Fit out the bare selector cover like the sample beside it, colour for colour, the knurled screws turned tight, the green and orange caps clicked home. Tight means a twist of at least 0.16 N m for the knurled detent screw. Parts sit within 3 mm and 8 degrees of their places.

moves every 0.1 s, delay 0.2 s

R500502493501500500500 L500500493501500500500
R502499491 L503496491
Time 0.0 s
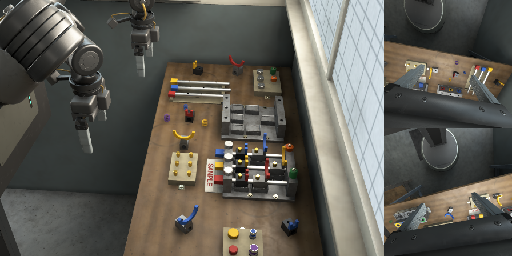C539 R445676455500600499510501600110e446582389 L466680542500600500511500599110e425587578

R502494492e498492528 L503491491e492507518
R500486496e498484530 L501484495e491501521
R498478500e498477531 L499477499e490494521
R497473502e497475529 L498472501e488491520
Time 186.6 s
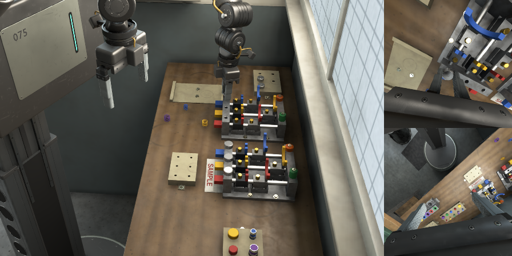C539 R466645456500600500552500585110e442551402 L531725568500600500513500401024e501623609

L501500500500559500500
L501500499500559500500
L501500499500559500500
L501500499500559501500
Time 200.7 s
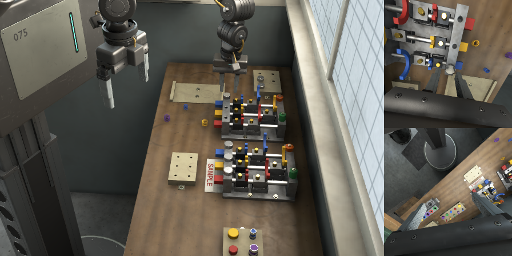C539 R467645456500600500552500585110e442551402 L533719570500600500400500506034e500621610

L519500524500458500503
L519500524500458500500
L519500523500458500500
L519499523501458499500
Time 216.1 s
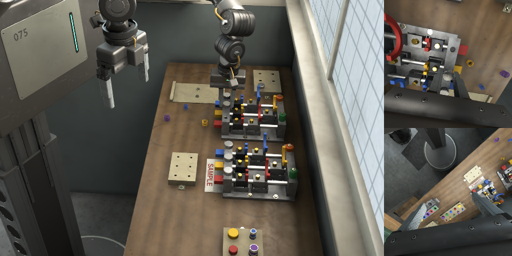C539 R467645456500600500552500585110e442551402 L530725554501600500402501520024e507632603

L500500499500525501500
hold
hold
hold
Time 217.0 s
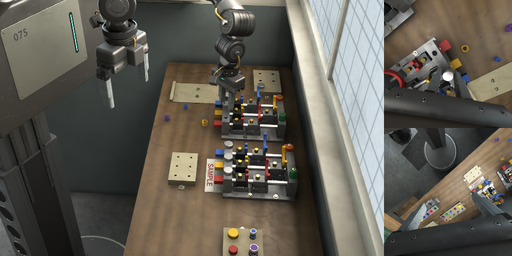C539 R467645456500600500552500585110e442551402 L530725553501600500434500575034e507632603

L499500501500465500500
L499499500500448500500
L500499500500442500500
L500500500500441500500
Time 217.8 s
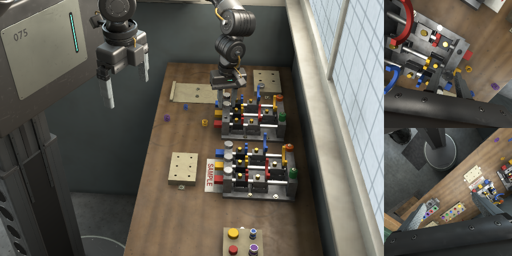C539 R467645456500600500552500585110e442551402 L530725554500600500404500472032e507632604

L499499499501441500500e502498499
L499499499501440500500
L500499499500440500500
L500500500500441500500
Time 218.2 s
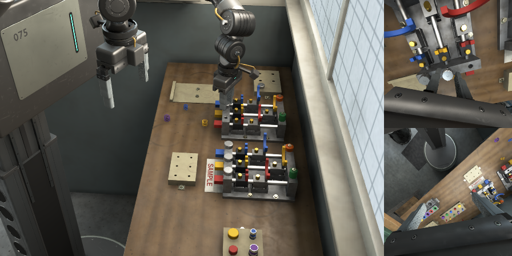C539 R467645456500600500552500585110e442551402 L530725554500600500456500410032e507632604

L500500501500441500500
L500500500500441500500
L500500500500440500500
L500500499501440500500
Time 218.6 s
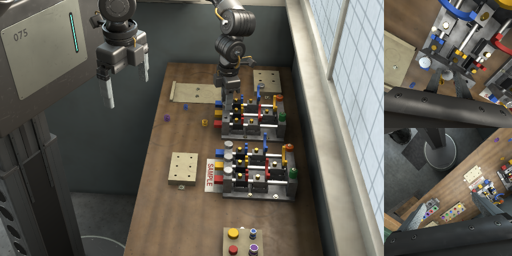C539 R467645456500600500552500585110e442551402 L530725554500600500526500403032e507632604

L500500500501441500500
L500499500500441500500
L499499500500440500500
L499500500500440500500
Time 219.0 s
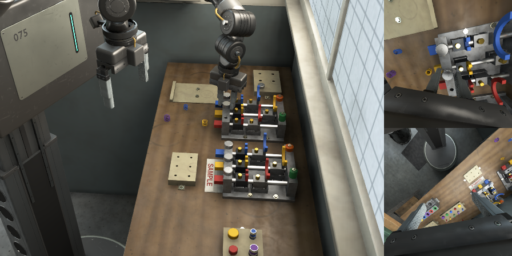C539 R467645456500600500552500585110e442551402 L530725554500600500593500463032e507633603

L500500499500441500500
L500500500500441500500
L499500500500440500500
L499500500500441500500
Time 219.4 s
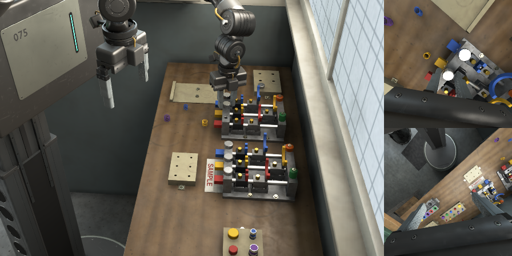C539 R467645456500600500552500585110e442551402 L530725554501600500590500544032e506633604

L500499499500441500500
L500499500500441500500
L500500500500441500500e501498499
L500500500500453500467
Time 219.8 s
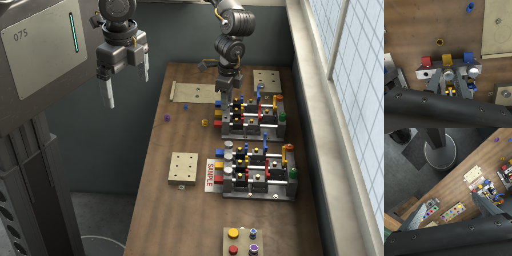C539 R467645456500600500552500585110e442551402 L530725554501600500538500592032e506633604

L500500500500475500500
hold
hold
hold
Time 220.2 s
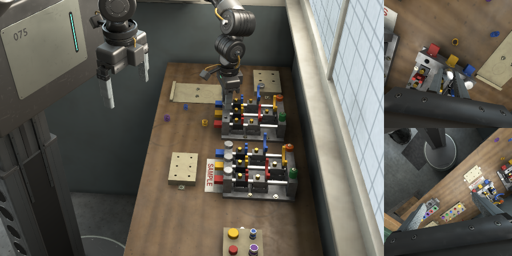C539 R467646456500600500552500585110e442551402 L530725554501600500476500597025e506633604

hold
L499500499500513500500
L499500499500535500500
L499500499500552501500
L499500499500558501500
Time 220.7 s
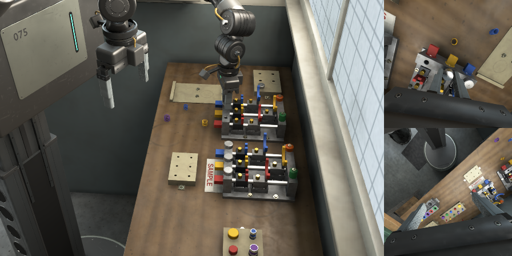C539 R467645456500600500552500585110e442551402 L530725554501600500488500599025e506633604

L499500499500560500500
L499500499500560500500
L499500499500559500500
L499500499500559500500
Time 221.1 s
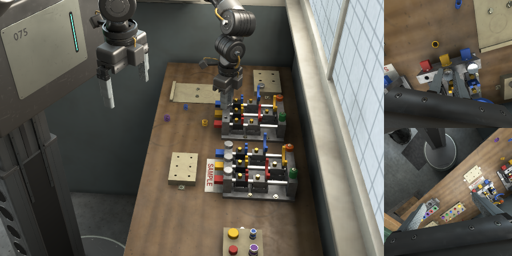C539 R467645456500600500552500585110e442551402 L530725554501600500563499578025e506633604

L499500499500560500500
L499500499500560501500
L499500499500560501500
L499500499499559500500
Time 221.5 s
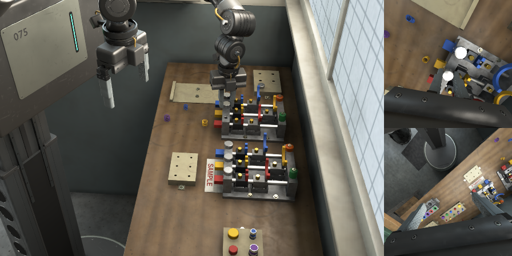C539 R467645456500600500552500585110e442551402 L530725554501600500600499506025e506633604

L499500499499560500500
L499500499500560501500
L499500499500559500500
L499500499500559500500
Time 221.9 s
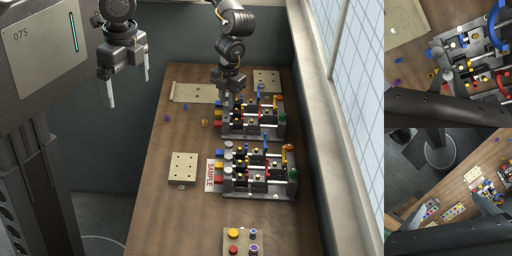C539 R467645456500600500552500585110e442551402 L530725554501600500572500431025e506633604

L499500499500559500500
L499500499500560500500
L499500499500559501500e502496500
L499500499500560501500
